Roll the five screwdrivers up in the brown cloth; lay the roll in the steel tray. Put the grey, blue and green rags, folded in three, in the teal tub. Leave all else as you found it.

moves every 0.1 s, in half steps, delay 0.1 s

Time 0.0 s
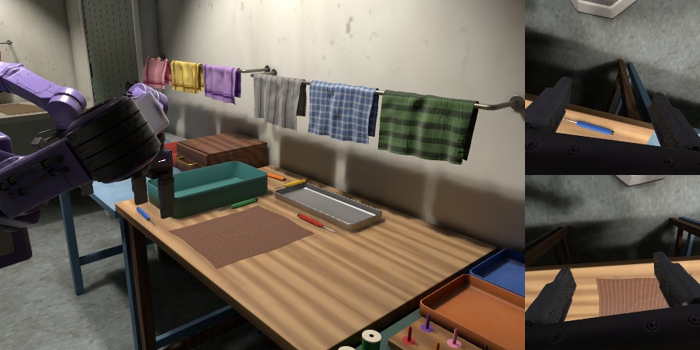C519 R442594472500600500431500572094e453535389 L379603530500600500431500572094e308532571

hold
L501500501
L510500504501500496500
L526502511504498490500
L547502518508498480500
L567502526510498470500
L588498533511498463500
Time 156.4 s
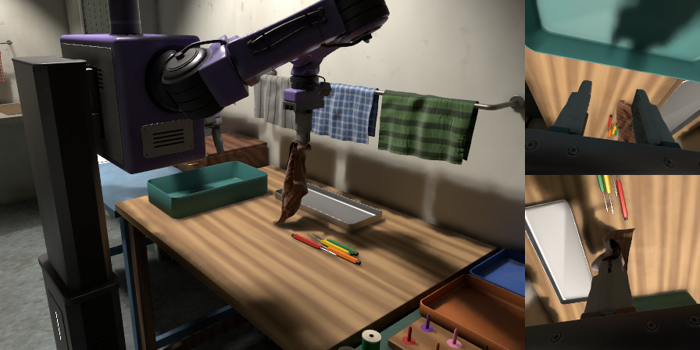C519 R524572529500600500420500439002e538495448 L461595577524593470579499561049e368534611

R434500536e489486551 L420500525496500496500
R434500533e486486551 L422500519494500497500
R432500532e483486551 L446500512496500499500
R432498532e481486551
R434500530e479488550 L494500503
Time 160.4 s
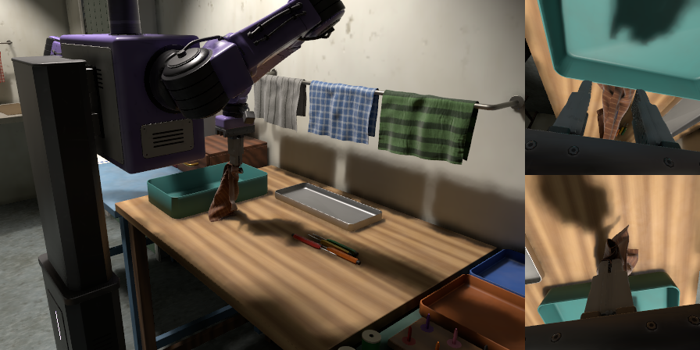C519 R483592541499600500420500439002e527494484 L445595582526591467579500561049e350521600

R522552469e518524490
R524550470e517522489
R524546470e517520489
R522546469e515522490
R522542472e514518489
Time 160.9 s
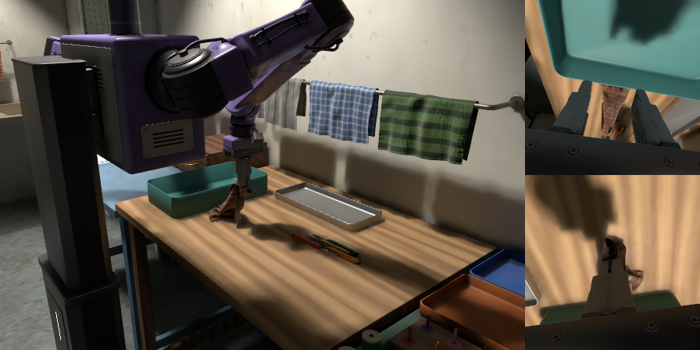C519 R488604534499600500420499439002e531499482 L445595582526591467579500561049e350521600

R521540473e514520489
R522540472e514518486
R522538469e515520484
R522538469e514522486
R522538469
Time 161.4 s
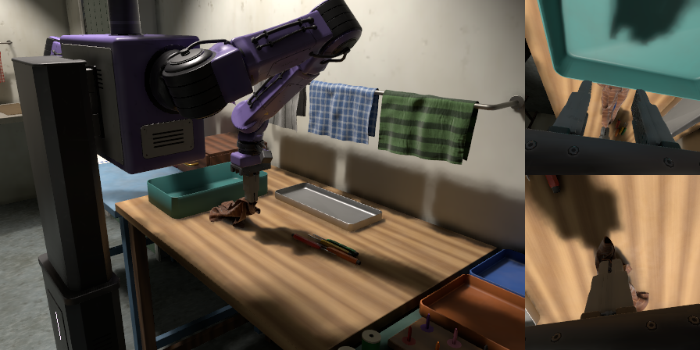C519 R493613528500600500421500439002e534504479 L445595582526591467579500561049e350521600

R525538469
R524538467
R525536466
R525536466
R525536466e514522477
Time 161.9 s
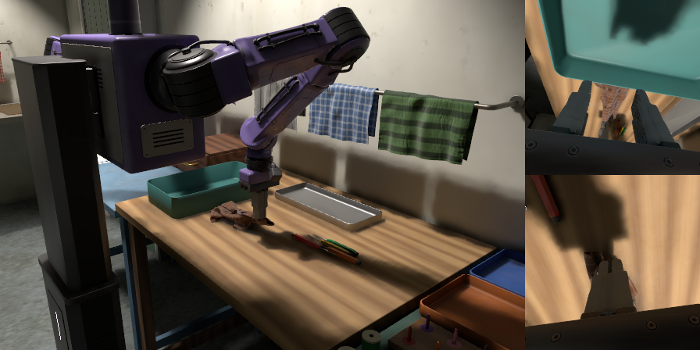C519 R498622520500600500420500439002e537508475 L445595582526591467579500561049e350521600

R527536464e515524473
R527532467e515522470
R518520476e510512479
R508510489
hold
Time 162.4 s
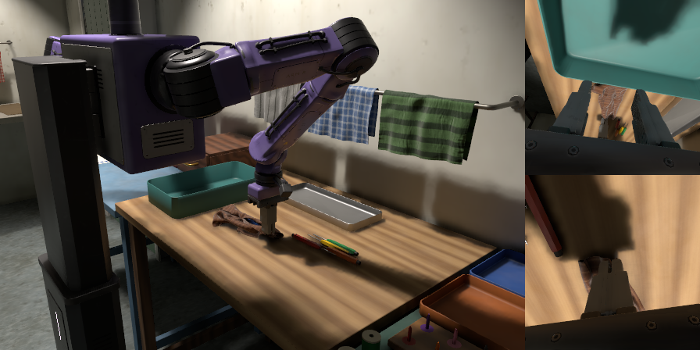C519 R503628514499600500421500439002e540513469 L445595582526591467579500561049e350521600

hold
hold
R500498500500500500514
R500496500500500500526
R501492499
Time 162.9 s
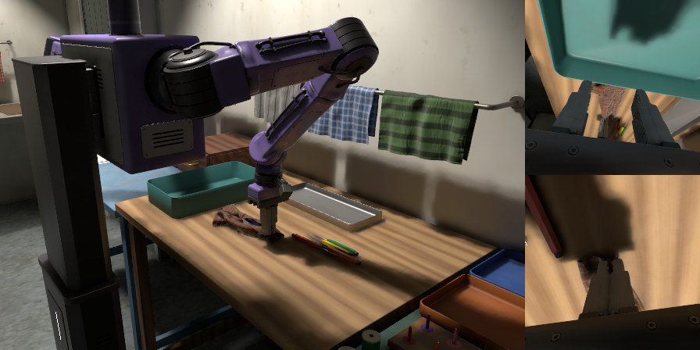C519 R503628514500600500420500439020e540513469 L445595582526591467579500561049e350521600

R501488499500500500504
R504478496
R507466490500500500505
R511452486
R513446482500500500503
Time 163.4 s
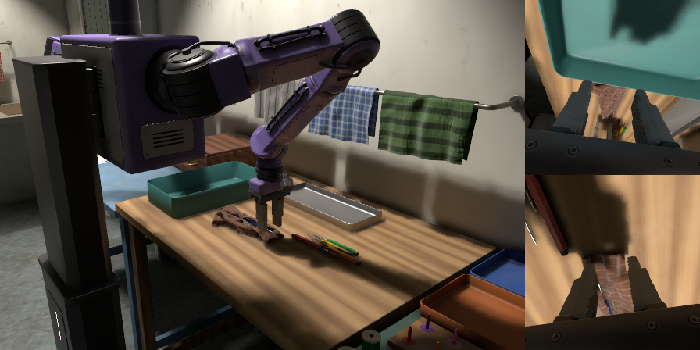C519 R504624513500600500420500439037e540509467 L445595582526591467579500561049e350521600

R513444482e500462452
R513448482e500468452
R514452483e497470455
R514454483e495470453
R514454480
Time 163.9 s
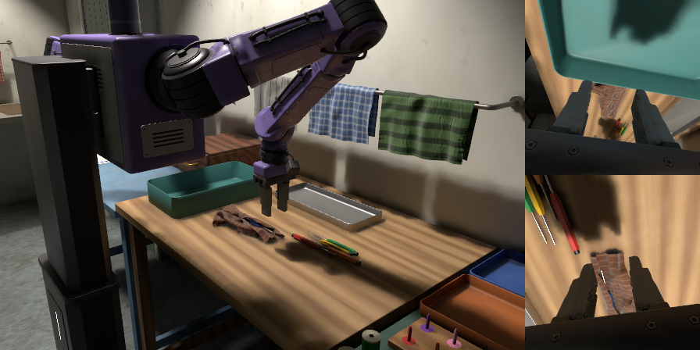C519 R508611508500600500421500439040e540499454 L445595582526591467579500561049e350521600

R513456482
R508470486
hold
hold
hold
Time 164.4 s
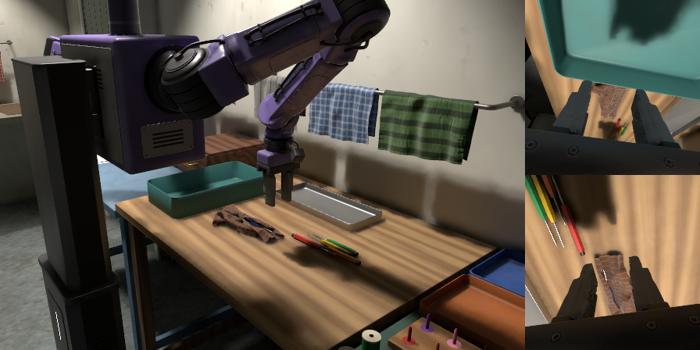C519 R509605505500600500420500439040e539496448 L445595582526591467579500561049e350521600

hold
hold
R501500499
hold
R503500500
hold
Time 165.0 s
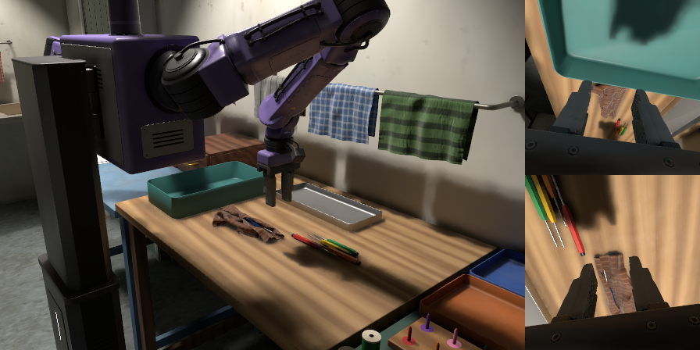C519 R510605505500600500420500439040e539496448 L445595582526591467579500561049e350521600

hold
hold
R490530510500500500496
R478560520e510536564
R470580527500500500496e510552581
R473578527e508554572
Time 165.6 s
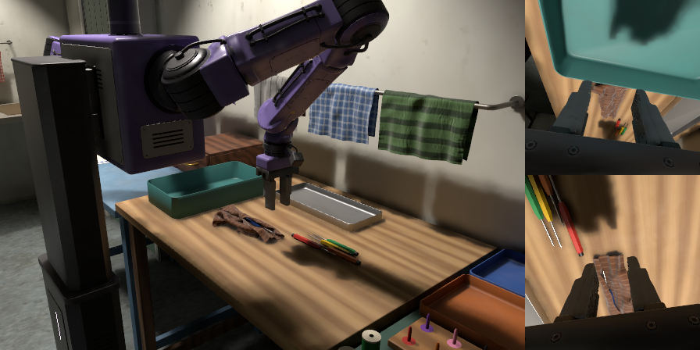C519 R508609507500600500421500439036e540498453 L445595581526591467579499561049e350521600

R479570521500500500496
R483560514
R490550507
R496542501
R500536500
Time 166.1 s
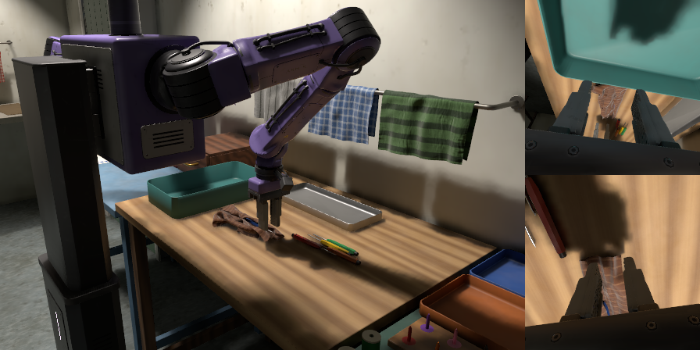C519 R504625512500600499421499439029e540509467 L445595582526591467579500561049e350521600

R500534500
R500530500e504528504
R499526499
R500518500
R500512500
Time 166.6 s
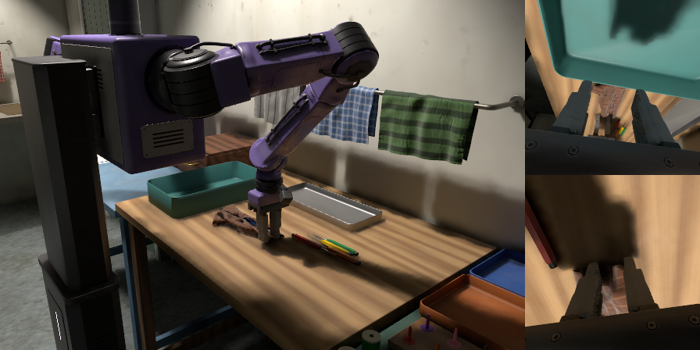C519 R504632512500600499420499439029e541515469 L445595582526591467579500561049e350521600

hold
hold
hold
R500500500501500499495
hold
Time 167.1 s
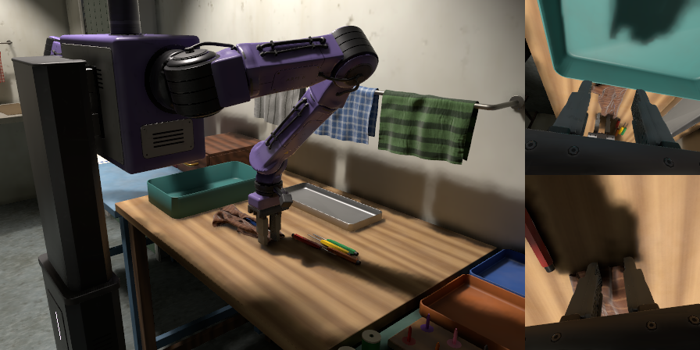C519 R504634512500600500421500439029e541516470 L445595582526591467579500561049e350521600

R500500500500500500495
hold
hold
hold
R500500500500500500495
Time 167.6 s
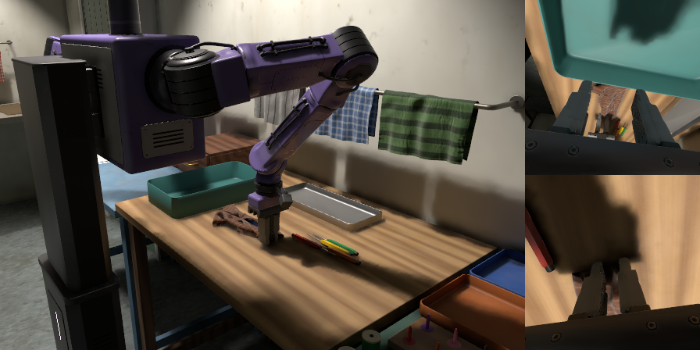C519 R504634512500600500421500439019e541516470 L445595582526591467579500561049e350521600

hold
R501500499500500500497
hold
R501500499500500500497
R500500500
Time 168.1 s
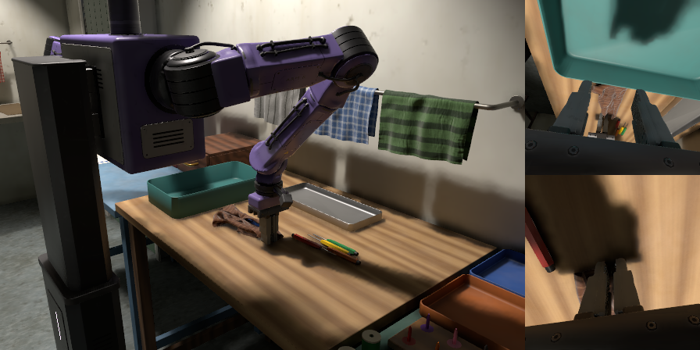C519 R504634511500600500421500439005e541516469 L445595582526591467579500561049e350521600

R500500500500500500497
hold
hold
hold
hold
R500500500500500500505
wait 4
R499488499
R496476499
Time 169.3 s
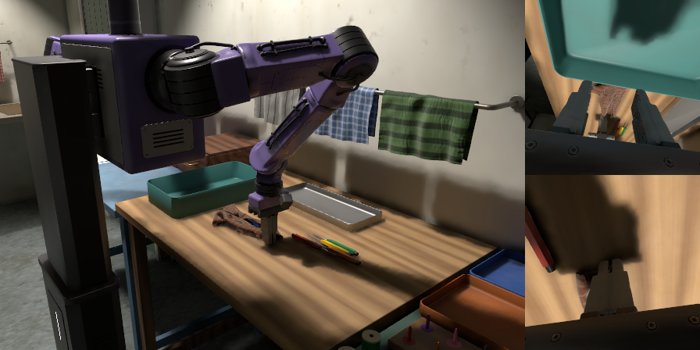C519 R504633511500600500421500439003e541516469 L445595582526591467579500561049e350521600

R493468499
R493464499
R493462499
R494460500
R493460501e500474483
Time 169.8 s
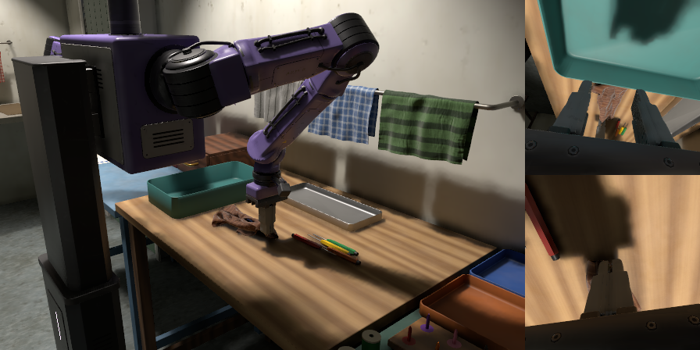C519 R502626511500600500421500439003e540511468 L445595582526591467579500561049e350521600

R493460501e498474484
R493458504
R492456506
R490454507
R490452507
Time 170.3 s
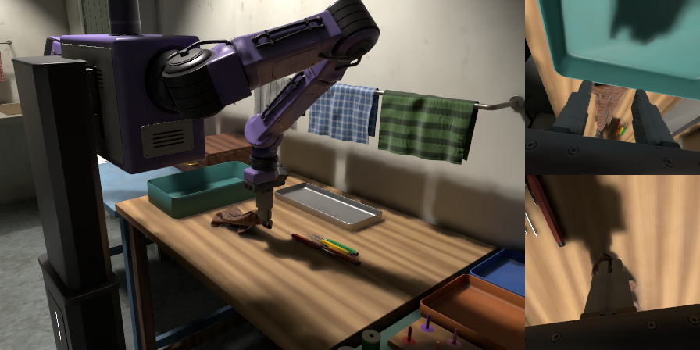C519 R501617512500600500420500439003e539504466 L445595582526591467579500561049e350521600

R489452509
R490450510e493472487
R489450511
R490450510
R493466507
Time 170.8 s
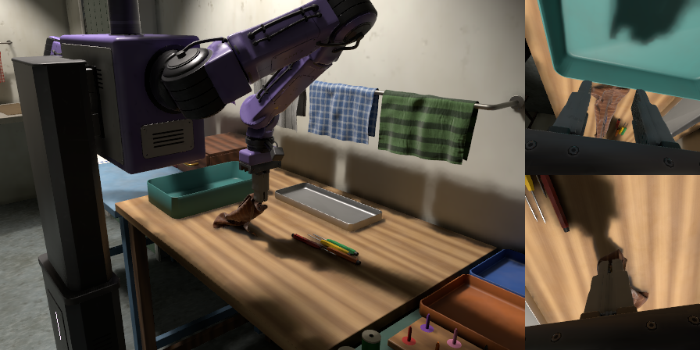C519 R498605514500600500421500439003e537497463 L445595582526591467579500561049e350521600

hold
R499496501
hold
hold
hold
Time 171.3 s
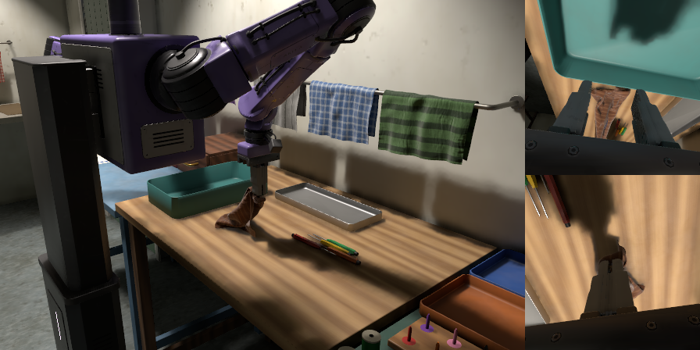C519 R498602515500600500421500439003e536494463 L445595582526591467579500561049e350521600

hold
hold
hold
hold
hold
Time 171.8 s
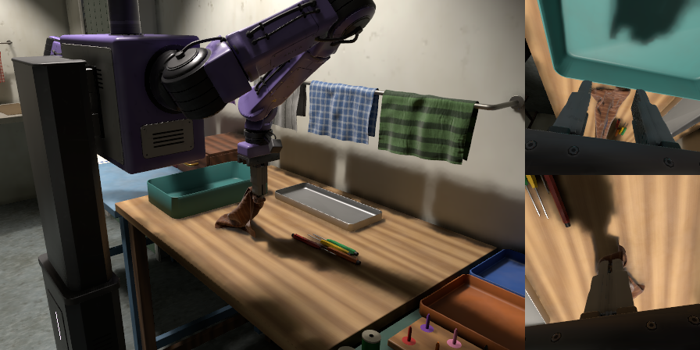C519 R498602515500600500421500439003e536494463 L445595582526591467579500561049e350521600

hold
hold
L522508480506500503497
L546516459510500507495
L562524446513502510497
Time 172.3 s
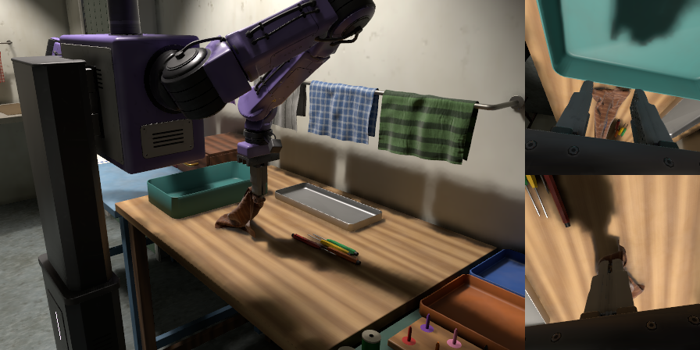C519 R497602515500600500421500439003e536494463 L447596580525592469579499561044e351522601

L565526446514500511495
L562532449514500511500
L558536450516500510497e602582530
L552540453516500510500e601576520
L551542454516500510500e602570511
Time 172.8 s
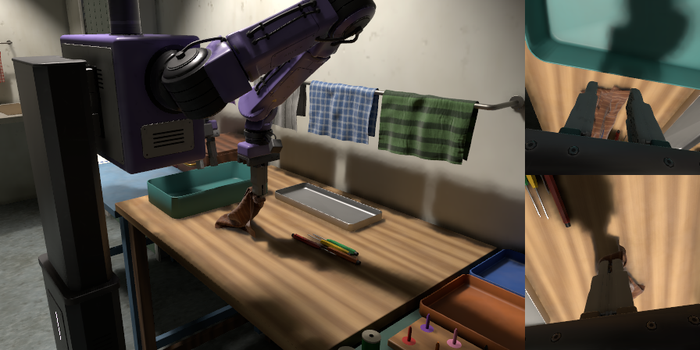C519 R498602515500600500421500439003e536494463 L461603568517596479580500560036e372538612

L548546457514500511500e602562502
L546552459514500511496
L542560463514500511500
L537560466516500510500
L522542477
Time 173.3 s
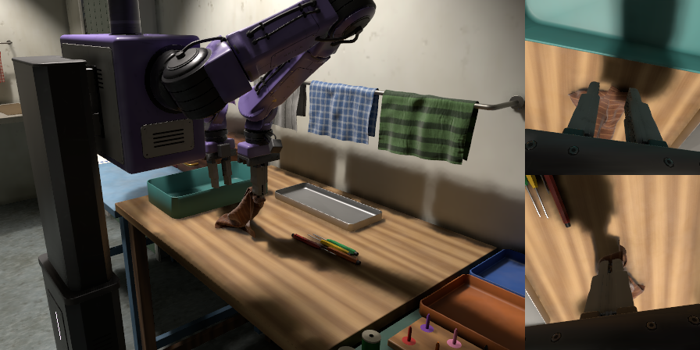C519 R498602515500600500421500439003e536494463 L472616558507599491580500560032e399555611

L511520489506500503500
hold
hold
hold
hold
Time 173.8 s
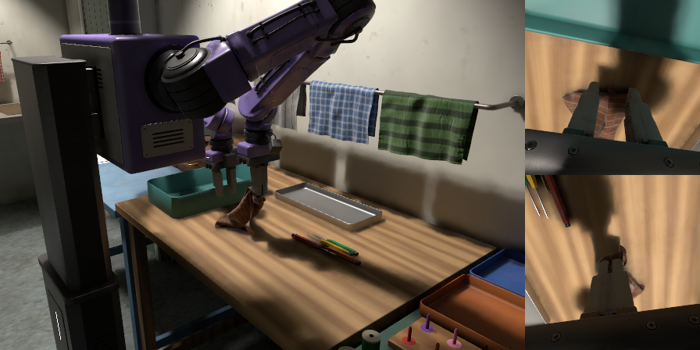C519 R498602515500600500421500439003e536494463 L473618557506600493580500560032e403556610

hold
L513520490
L525538480e528530483
L528550477e531536477
L523548483e522530480
L513544490e511522486
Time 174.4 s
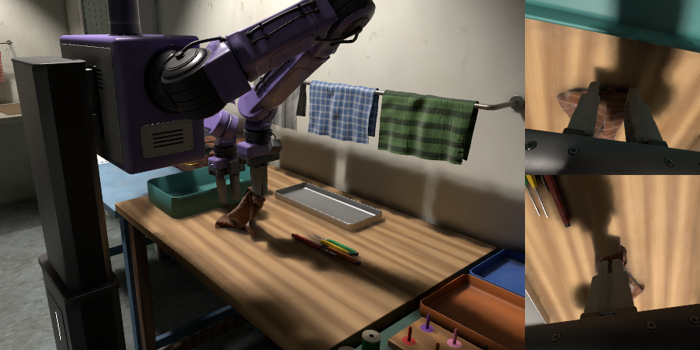C519 R498602515500600500421500439003e536494463 L477625554505600493580500560032e408561607

L506540494e504518487
L500534497e499516490
L500530500
L500520500
hold
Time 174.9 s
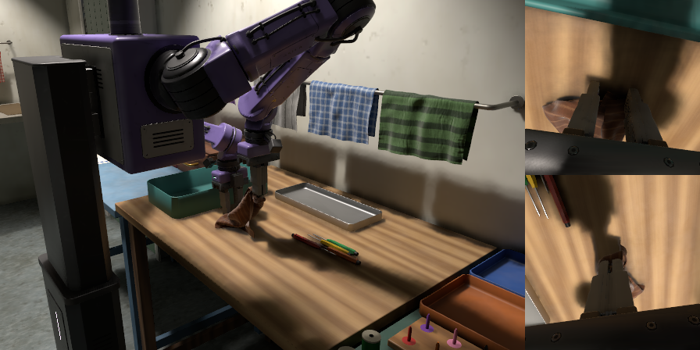C519 R498602515500600500421500439003e536494463 L478633553506600493580500560032e408564605

hold
hold
L500500500500500500494
hold
hold
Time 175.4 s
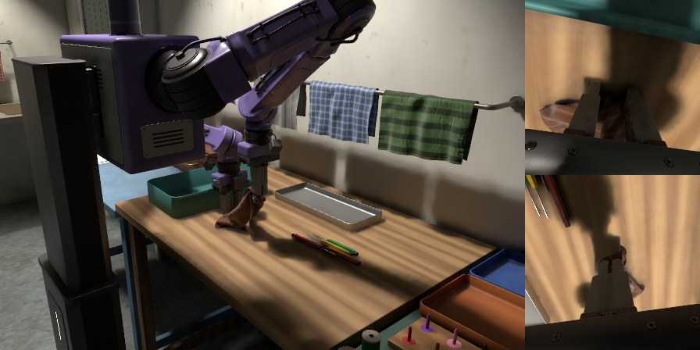C519 R498602515500600500421500439003e536494463 L478634553506600493580499560026e408565605

hold
L499500499500500500494
hold
hold
hold
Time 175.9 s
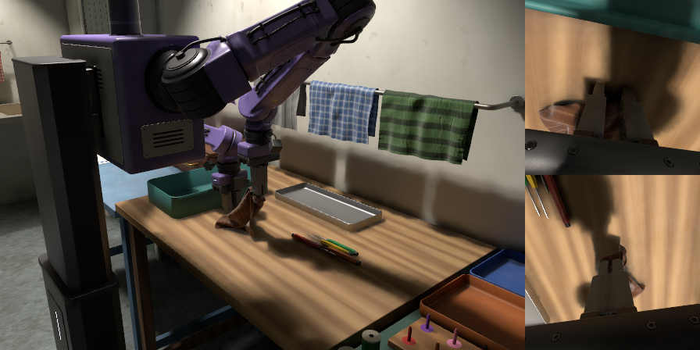C519 R498602515500600500421500439003e536494463 L478634553506600493580499560020e408565605

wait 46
L500500500500500500494
hold
L500500500500500500497
hold
hold
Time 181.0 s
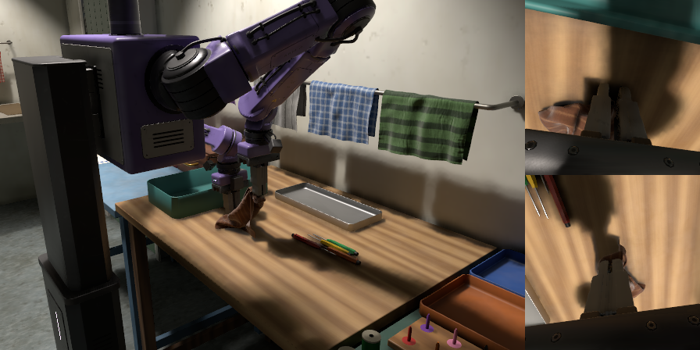C519 R498602515500600500421500439003e536494463 L478634553506600493580500560011e408565605

hold
L499500499500500500496
hold
L499500499500500500503
hold
L500500500500500500497
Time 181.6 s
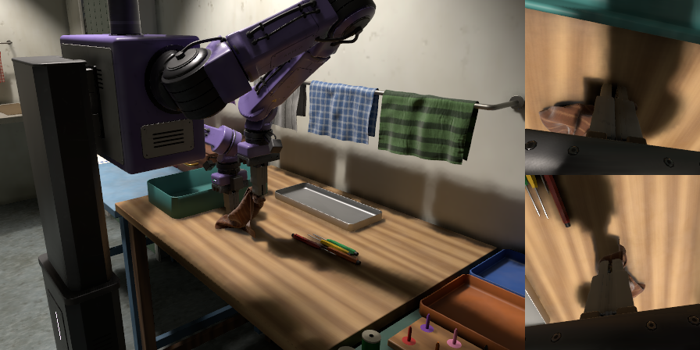C519 R498602515500600500421500439003e536494463 L478634553506600493580499560006e408565605

hold
hold
hold
hold
L500500500500500500504
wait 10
R500502500 L496488501503500503500
R501504501 L492476503504500504500
R501506501 L489466506507500504500
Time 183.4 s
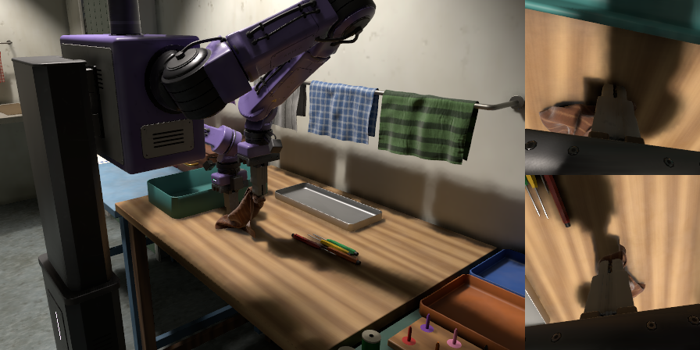C519 R498602515500600500421500439003e536494463 L478633553505600494580500560002e408564605

R501508501 L489464509507500504500
R501508501 L487464507509500506500e504486507
R501506501 L487464507507500507500
R501506501 L487464507
R500506500 L489464506503500503500
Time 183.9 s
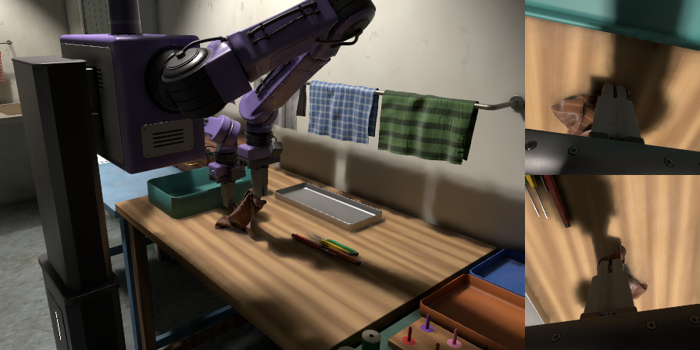C519 R498604516500600500421500439003e536495464 L475626554502600499580499560002e409561607

R500508500 L487464507
R500506500 L487464504
R503506500 L486462506e490484510
R503506500 L487462504e490484510
R501508501 L487462504e490484510
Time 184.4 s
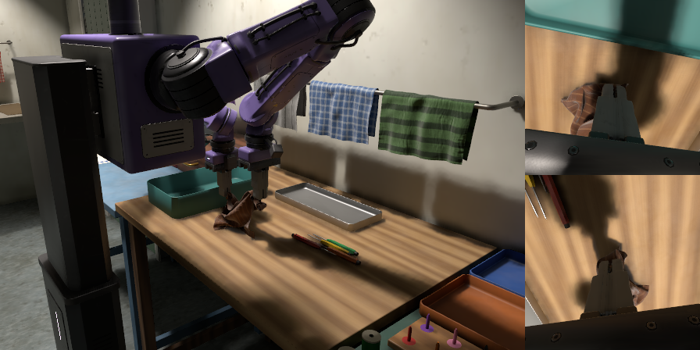C519 R498605516500600500421500439003e537496464 L472617555501600500580499560002e408556609

R501506501 L487462504e490480510
R501506501 L484462504e490480510
R500506500 L487464504
L490476501
R500502500 L496488501
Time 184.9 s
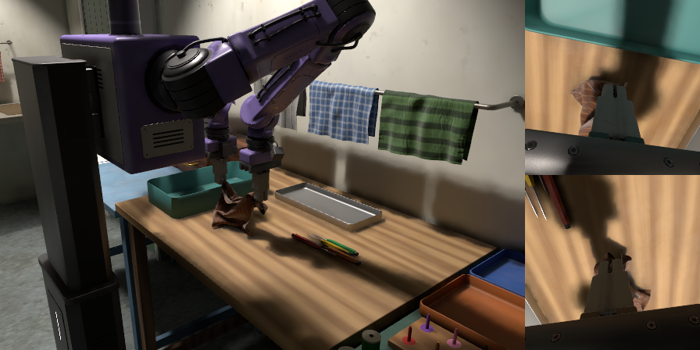C519 R499607516500600500421500439003e537497465 L469609556501600500580499560002e406552612

hold
hold
hold
hold
R500496500500486500500 L497496500
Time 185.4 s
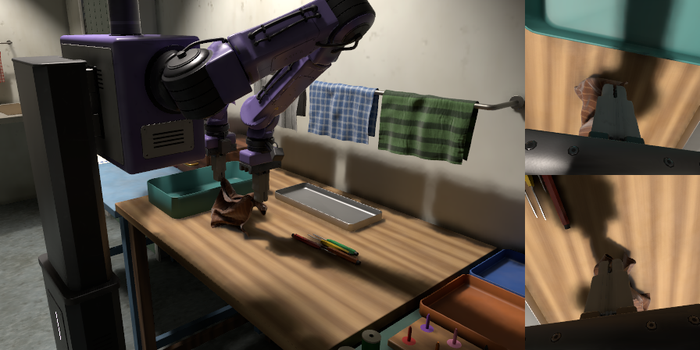C519 R499607516500600500421500439003e537497465 L469607557500600500580499560002e406551612

R501492499500474500500 L497492503
R501490499500464500500e508504483 L497490503
R500490497500462500500 L497490503
R500490497500462500500 L497490503
R501488499500462500500 L497488503
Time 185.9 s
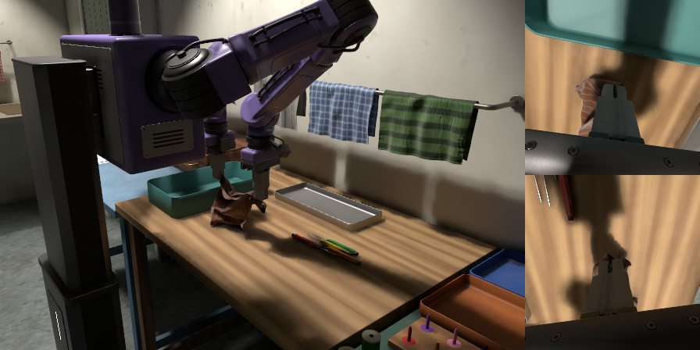C519 R499606516500600500436500423003e538498463 L468606557500600500580499560002e405550612

R501488499500462500500 L497488503
R501490499500462500500 L497488503
R501490499500462500500e507506484 L497490503
R501490499500462500500 L497490503
R500490497500462500500 L496490501
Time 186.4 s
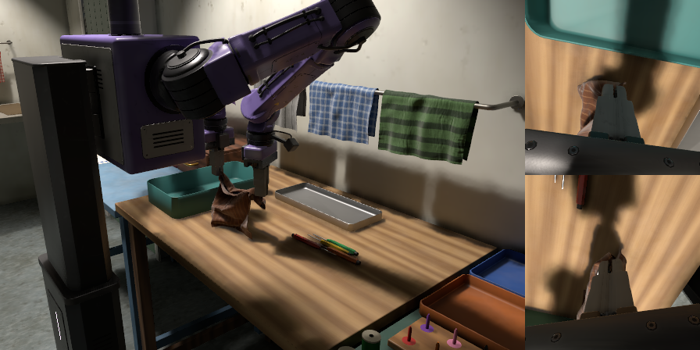C519 R499603515500600500461500408003e538498461 L468603558500600500580499560002e405548613

R499490499500462500500 L497488503
R500488500500462500500 L496488504
R501488499500462500500 L496488504
R501488499500462500500e506508486 L496490504
R500490497500464500500 L497490503
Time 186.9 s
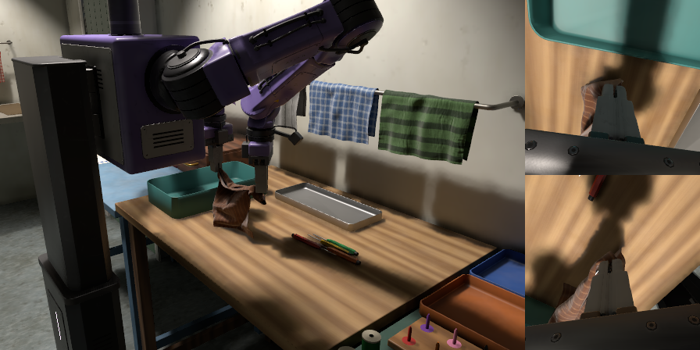C519 R499601515500600500490500401003e539499458 L467601559501600500580499560002e404546614

R501494499500474500500
hold
hold
hold
hold
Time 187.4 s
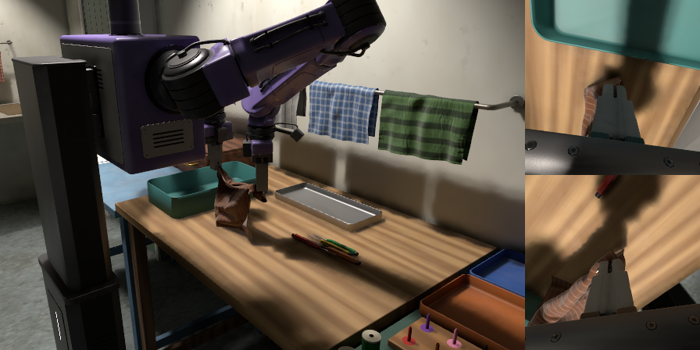C519 R500600515500600500504500400003e540500456 L467600559500600500580499560002e403546614

hold
hold
hold
hold
R493506496500514500500 L486508486e494512497
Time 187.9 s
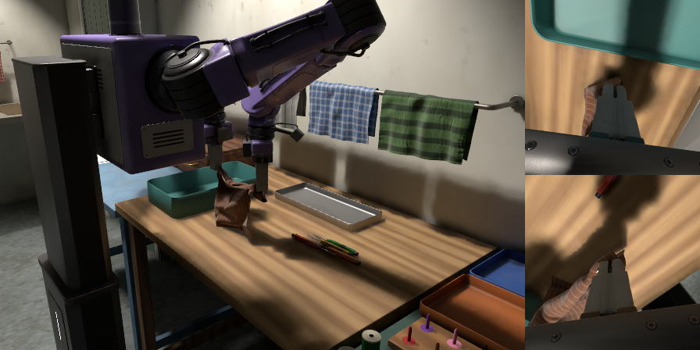C519 R500600515500600500504500400003e540500456 L467600559500600500580499560002e403546614

R489514492500526500500 L470516473e491516494
R484520487500536500500 L462524465e490520493
R484520487500538500500 L460528464e491518494
R484520487500538500500 L463530463e493522493
R486520489500538500500 L467532465
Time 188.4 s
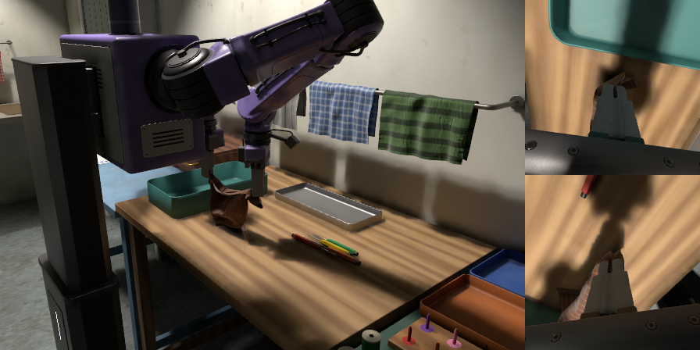C519 R497603513500600500482500402003e539499459 L460604553500600501580499560002e402549613

R484520487500538500500 L469534466
R483520489501538501500 L471536469
R484520487500538500500 L471538469
R486520489500538500500e500510514 L473540470
R486520489500538500500 L474542469
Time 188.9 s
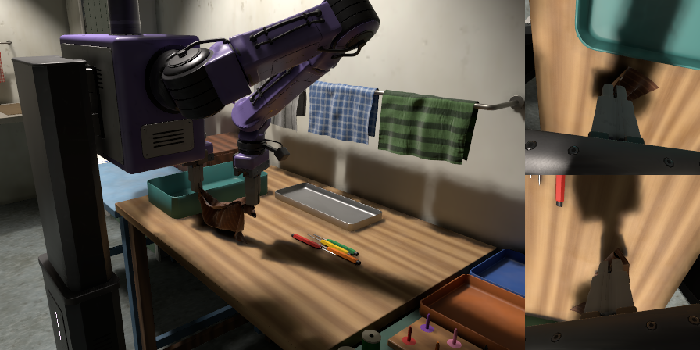C519 R493608510500600500454500411003e539500463 L453612546500600500580499560002e401554611

R486520489500538500500 L476544470e493534484
R484520487500538500500 L477546472e493534482
R484520487500538500500 L479548473e491534483
R483520489500538500500 L480552475e494530483
R484520490500536500500 L484550476e496528484
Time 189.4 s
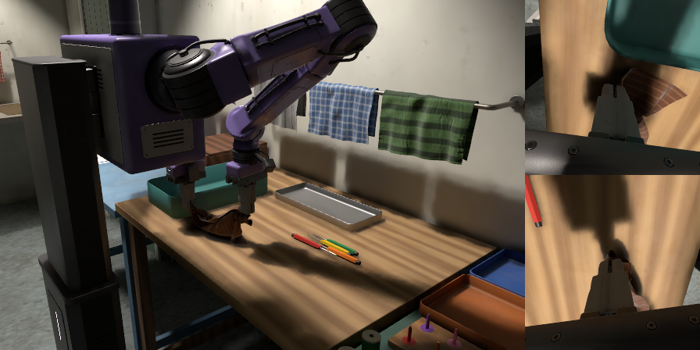C519 R490612508500600500430500429003e538502466 L448623539500600500580500560002e400561608

R490514493500526500500 L489534483
hold
L499504499
hold
hold
hold
